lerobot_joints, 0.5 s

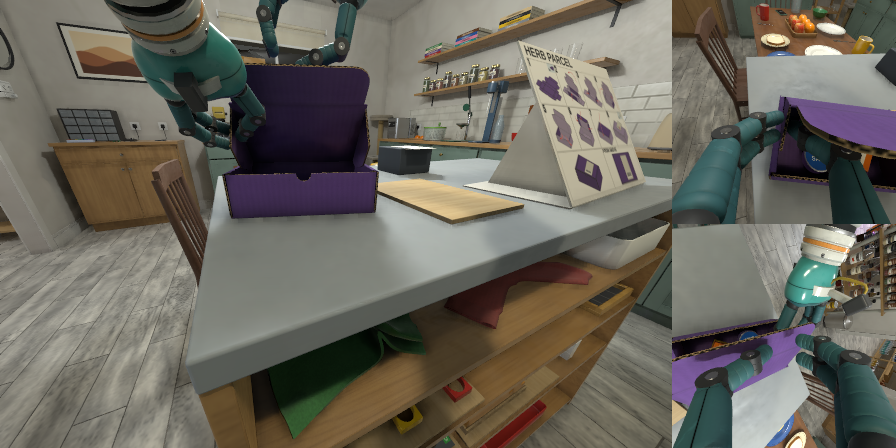R joints 106 51 -54 80 117 -84 -29, 536 -17 340, -9 59 -80, 11 81 58, 25, tips 0 -21 145, 12 21 147, -12 21 146. L joints 109 54 -84 126 -145 87 15, 560 70 247, 84 -2 -55, 1 -100 5, 4, tips 0 11 145, 12 -8 146, -12 -11 146. Torso joints 429. Base. Camera 194 -16 250, 91 -16 -38, -17 -98 0
{"right_j1.pos": 105.8, "right_j2.pos": 51.2, "right_j3.pos": -53.8, "right_j4.pos": 80.0, "right_j5.pos": 116.7, "right_j6.pos": -83.5, "right_j7.pos": -28.8, "right_grip.pos": 20, "right_thumb_x.pos": 0.0, "right_thumb_y.pos": -21.3, "right_thumb_z.pos": 145.2, "right_index_x.pos": 11.5, "right_index_y.pos": 20.6, "right_index_z.pos": 146.6, "right_middle_x.pos": -11.5, "right_middle_y.pos": 20.6, "right_middle_z.pos": 146.4, "left_j1.pos": 109.2, "left_j2.pos": 54.0, "left_j3.pos": -83.6, "left_j4.pos": 125.9, "left_j5.pos": -144.7, "left_j6.pos": 87.2, "left_j7.pos": 14.6, "left_grip.pos": 3, "left_thumb_x.pos": 0.0, "left_thumb_y.pos": 11.5, "left_thumb_z.pos": 145.0, "left_index_x.pos": 11.5, "left_index_y.pos": -8.1, "left_index_z.pos": 145.7, "left_middle_x.pos": -11.5, "left_middle_y.pos": -11.1, "left_middle_z.pos": 145.9, "t1.pos": 429.1, "forward.pos": 0.0, "left.pos": 0.0, "turn_left.pos": 0.0}

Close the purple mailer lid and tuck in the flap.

{"right_j1.pos": 105.8, "right_j2.pos": 51.2, "right_j3.pos": -53.8, "right_j4.pos": 80.1, "right_j5.pos": 116.7, "right_j6.pos": -83.5, "right_j7.pos": -28.7, "right_grip.pos": 23, "right_thumb_x.pos": 0.0, "right_thumb_y.pos": -24.6, "right_thumb_z.pos": 146.1, "right_index_x.pos": 11.5, "right_index_y.pos": 20.5, "right_index_z.pos": 147.0, "right_middle_x.pos": -11.5, "right_middle_y.pos": 20.3, "right_middle_z.pos": 146.3, "left_j1.pos": 110.7, "left_j2.pos": 55.3, "left_j3.pos": -81.8, "left_j4.pos": 131.1, "left_j5.pos": -142.1, "left_j6.pos": 91.1, "left_j7.pos": 15.9, "left_grip.pos": 70, "left_thumb_x.pos": 0.0, "left_thumb_y.pos": 56.8, "left_thumb_z.pos": 145.5, "left_index_x.pos": 11.5, "left_index_y.pos": -55.7, "left_index_z.pos": 146.2, "left_middle_x.pos": -11.5, "left_middle_y.pos": -56.7, "left_middle_z.pos": 146.3, "t1.pos": 429.0, "forward.pos": -0.1, "left.pos": -0.1, "turn_left.pos": 0.0}
